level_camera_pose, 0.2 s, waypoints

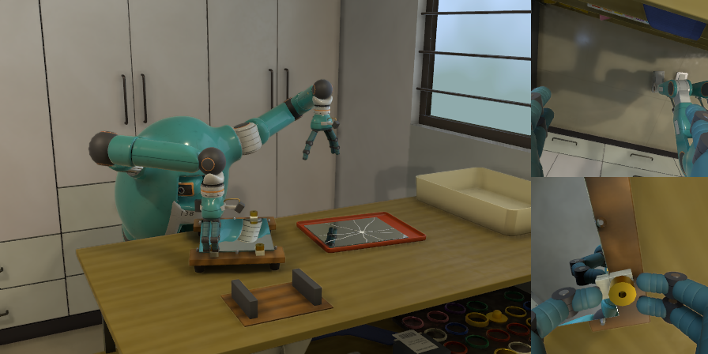R -136 576 1445, 0 100 -1, -7 -1 -100, 29, tips 0 -24 129, 12 23 131, -12 22 130. L 203 469 2120, 0 100 1, -79 0 -61, 126, tips 0 75 145, 12 -74 147, -12 -74 147. Base. Camera 640, 0 26 97, 100 0 0
R466644611500600499493499400029t500500500i500500500m500500500 L551617780500600501421500439126t500500500i500500500m500500500 B500500500

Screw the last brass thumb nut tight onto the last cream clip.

R466644611500600499541499409024t500505500i500496500m500496500 L551617780500600500421500439126
